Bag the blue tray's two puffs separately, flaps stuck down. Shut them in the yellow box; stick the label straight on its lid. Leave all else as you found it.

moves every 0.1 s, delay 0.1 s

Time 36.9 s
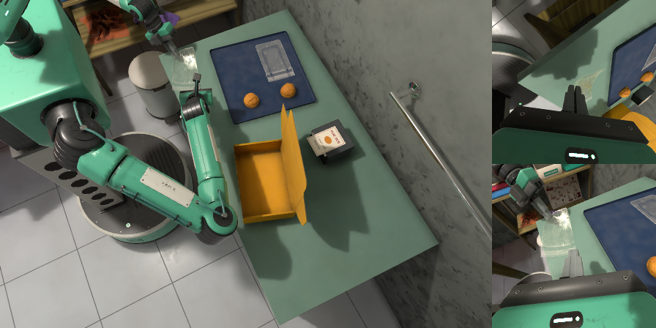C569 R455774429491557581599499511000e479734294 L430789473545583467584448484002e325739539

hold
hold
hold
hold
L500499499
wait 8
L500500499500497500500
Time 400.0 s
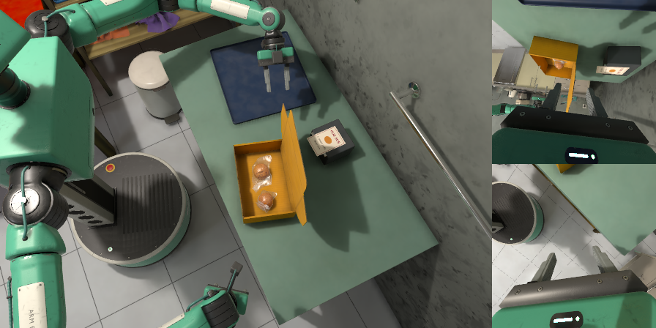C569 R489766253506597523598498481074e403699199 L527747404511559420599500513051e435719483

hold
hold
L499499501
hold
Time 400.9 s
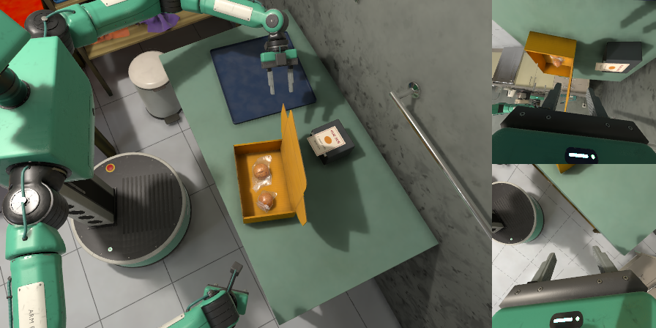C569 R489766253506597523598498481074e403699199 L528746403511559420599500514051e436718482

hold
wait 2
R503497501
R511494503499499499500
R520489505499497499500
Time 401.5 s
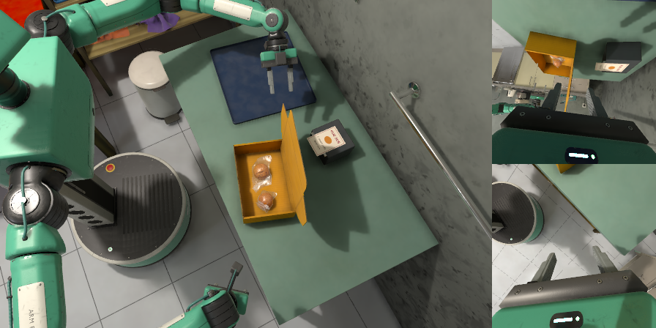C569 R490765253506597523598498481074e404699199 L528746404511559420599500514051e436718482

R528485508498496499500 L499500501
R536481512498496499500
R542476517499496498500
R545472522499495498500e546503522
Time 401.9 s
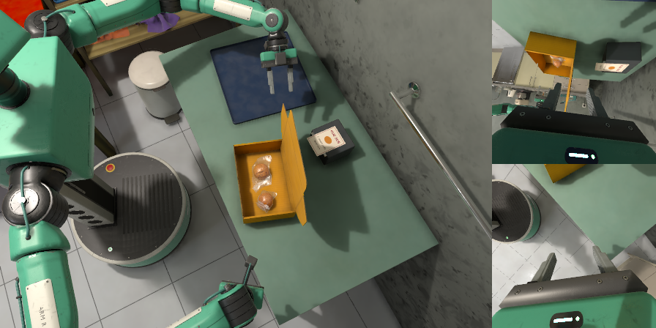C569 R501760256506597522599497486074e415699202 L528746404511559420599500514051e435718482

R546469527500494498500e550505527
R545468532501494499500e551503531
R543466537502494499500e550502535
R539466541502493500500e549501539
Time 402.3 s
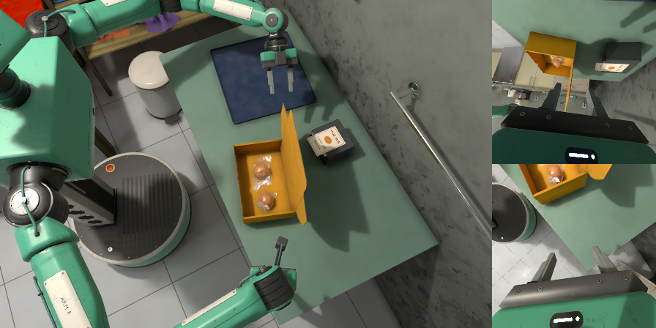C569 R523746269506597523600495496074e439700216 L528746404511559420599500514051e435718483

R533468543503493501500e544501540 L498498501499500500500
R527470543504493501500e541500541
R521473541504494501500e535500539
R516477538504494502500e531499538
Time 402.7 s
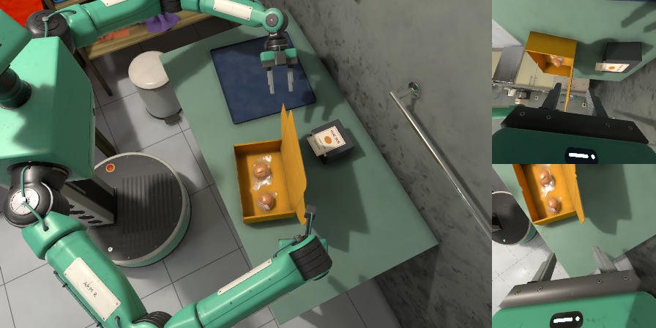C569 R537733286502596529600497506074e456700232 L528746404511559420599500514051e435719483

R511482533504495502500e526500534
R508486528503496502500e518501528
R504490520502497501500e515500522 L499499500
R501494512501498501500
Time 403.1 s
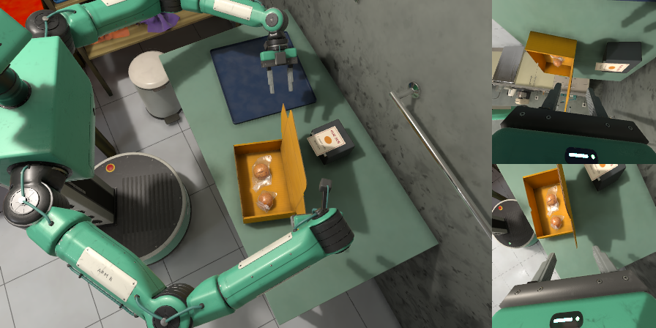C569 R542727298497594533599499512074e462700242 L528746404511559420599500514051e435718483

hold
hold
hold
hold
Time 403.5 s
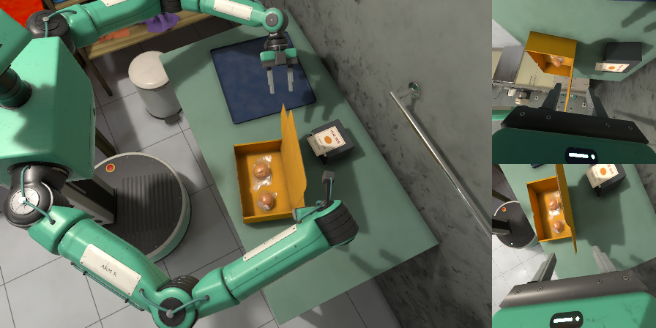C569 R543726301495594534599500514074e464700244 L528746404511559420599500514051e435719483

hold
hold
hold
R498499500
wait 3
R498505502500500500488 L499502495500500500495
R498513504500500500468 L499506489500500500489
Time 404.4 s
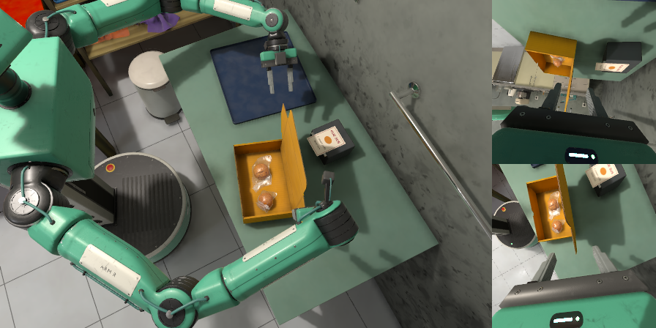C569 R542726301495594534599500514074e464700244 L528746404511559420599500514051e435719483

R499521505 L499509483
R499524506501500500482 L500511480500500500493
R499525508 L499511480e507503489
R498524507500500500492 L499511481500500500490
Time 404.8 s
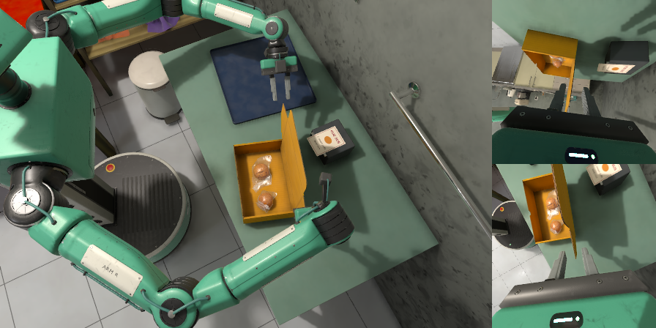C569 R542735304495594534599500514024e464705244 L529751396511559420599500513033e438721479

R498518507 L500510482
R498513505 L500512481500500500494
R498506503 L500509485
L500507490
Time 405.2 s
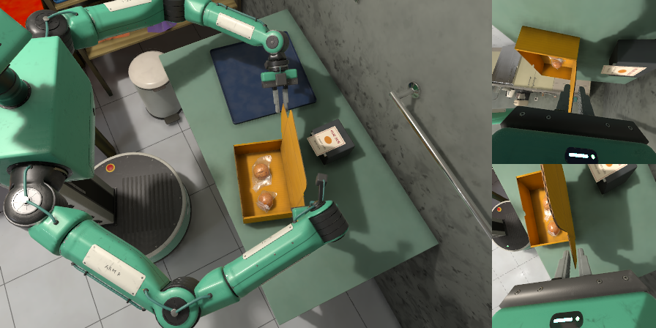C569 R542743306495594534599500514016e464708244 L529756388510559420599501513017e440723475

L499503495
hold
hold
hold
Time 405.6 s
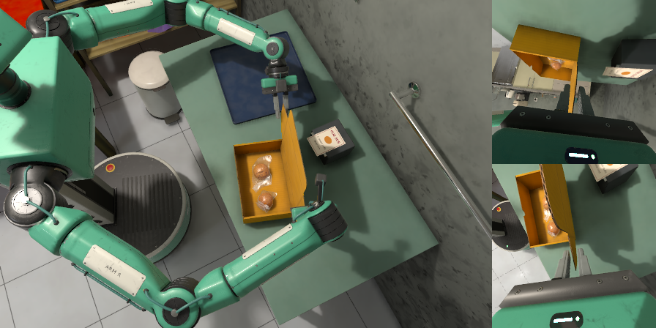C569 R542743306495594534599500514016e463708244 L529757386511559420599500513017e440724474

R499499501500500499495 L499499500500500499495
hold
R499499500500500500497 L499499501500500500496
hold
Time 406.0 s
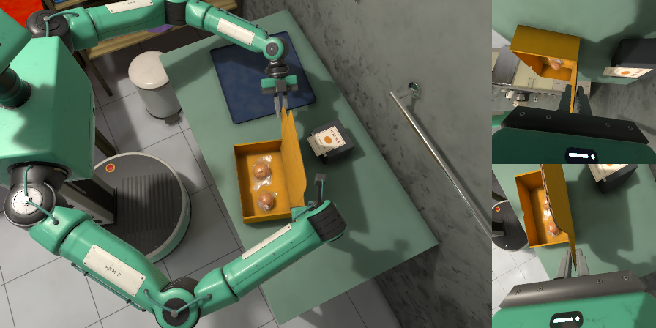C569 R542743306496594534599500514005e463708244 L529757386511559420599500513008e440724474

R499499500500500500497 L499498500500500500497
hold
L498498500500500500497
hold
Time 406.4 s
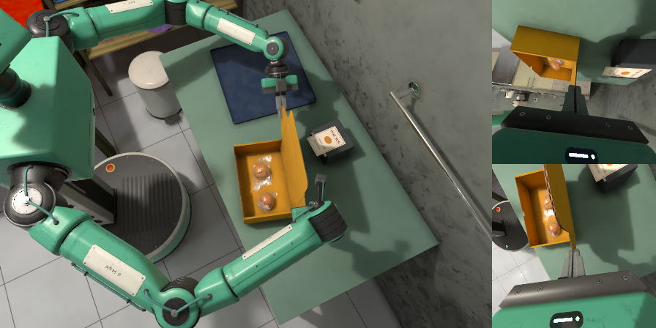C569 R542743306495594534599500514001e463708244 L529757386511559420599500514001e440724474

L499499500
L499499500500500499505
hold
hold
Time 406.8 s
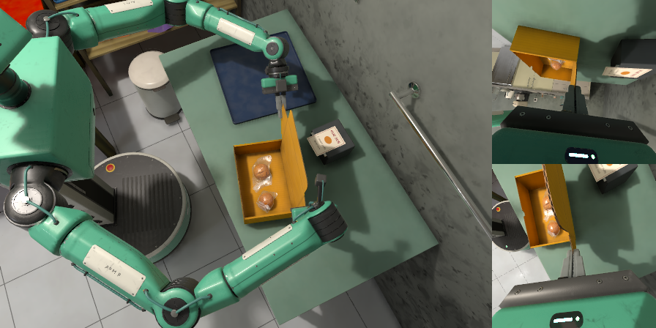C569 R542743306495594534599500514001e463708244 L529757386511559420599500514001e440724474

L499499500500500500500
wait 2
R497498501500505500500 L497499499500495500500
R495498501500510500500 L495499499500490500500
R493499502500515500500 L492499498500486499500
R492499502500518500500 L491499497500483499500e489491518
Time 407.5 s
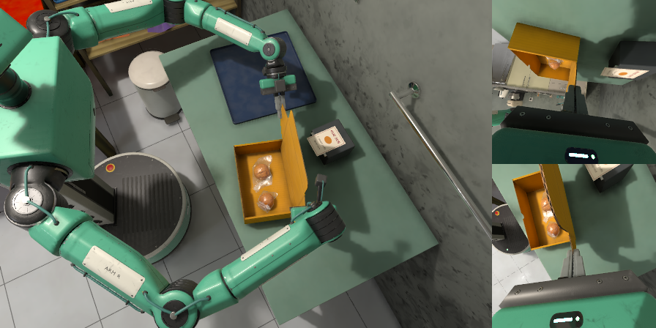C569 R542743306498594534600500507001e462708242 L529757386516559421598500521001e438724477

R493499502500519500500 L491498497500481500500e491485517
R493499502500519500500 L492498496500480500500e493483514
R493499503500519500500 L493499495500481500500
R493499503500519500500 L492499495500481500500
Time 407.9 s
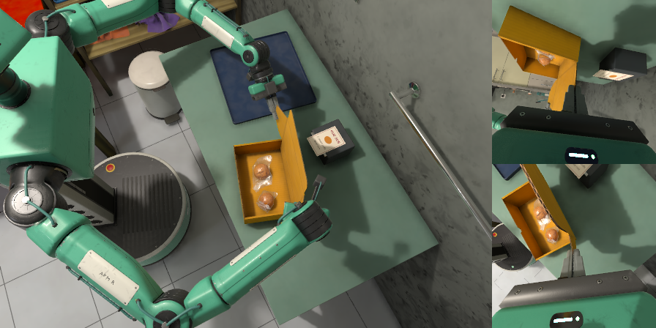C569 R539743306508594534597500477001e458709236 L525757385540559429587500549001e433717486

R493499503500519500500 L492499494501481500500
R493499504500520500500 L492499493501482500500
R493499504500520500500 L493500493500482500500
R493499505500519500500 L494500492500481500500
